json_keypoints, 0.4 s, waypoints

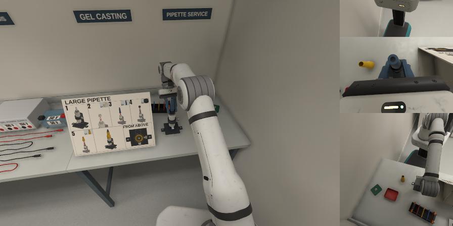R 589 210 157, -53 -20 -82, -36 93 0, 32. Camera 8 159 670, 73 8 -67, 11 -99 0
{"arm": {"points": [652.4, 234.4, 256.4, 598.5, 185.8, 157.5, 579.8, 234.2, 157.4]}}

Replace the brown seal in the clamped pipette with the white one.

{"arm": {"points": [652.4, 233.7, 257.0, 600.0, 180.5, 157.7, 578.2, 241.6, 157.6]}}
